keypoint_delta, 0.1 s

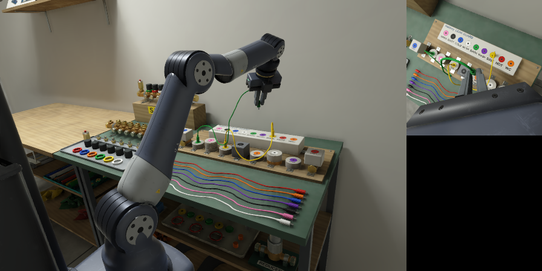R 190 263 967, -7 89 45, 99 0 16, 12. Base. Camera 1362, -3 37 93, 100 8 0

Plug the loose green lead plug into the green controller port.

R496539530516481536494481530 B500500500
